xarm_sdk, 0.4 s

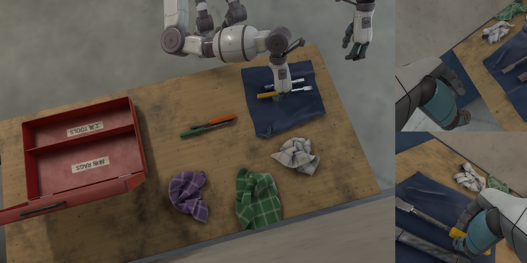R 857 0 840, -1 -1 -100, 99 -16 -1, 15, tips 22 40 153, 30 74 154, 6 76 154. L 804 309 934, 8 -1 -100, -99 14 -8, 36, tips 21 -30 153, 30 -86 155, 6 -86 154. Base. Camera 1279 -448 2020, -29 5 -96, 30 95 -4
right.set_servo_cartesian([857.0, -0.1, 840.2, -179.6, 0.6, 80.6])
right.set_gripper_position(104)
right.move_thumb(21.5, 40.0, 152.9)
right.move_index(30.4, 74.1, 154.4)
right.move_middle(5.8, 75.8, 153.9)
left.set_servo_cartesian([804.2, 308.9, 933.7, -175.4, 0.0, -97.9])
left.set_gripper_position(260)
left.move_thumb(21.3, -29.6, 153.3)
left.move_index(29.7, -86.2, 154.6)
left.move_middle(6.0, -86.4, 154.0)
base.move(0.0, 0.0, 0.0)

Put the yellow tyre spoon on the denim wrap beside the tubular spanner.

right.set_servo_cartesian([857.0, 0.4, 836.5, -179.6, 0.6, 80.7])
right.set_gripper_position(4)
right.move_thumb(24.6, 62.2, 145.8)
right.move_index(29.4, 59.1, 148.9)
right.move_middle(6.1, 69.6, 151.1)
left.set_servo_cartesian([804.1, 309.1, 933.9, -175.4, 0.0, -97.9])
left.move_thumb(21.4, -29.2, 153.1)
left.move_index(29.8, -86.6, 154.3)
left.move_middle(5.9, -87.2, 154.2)
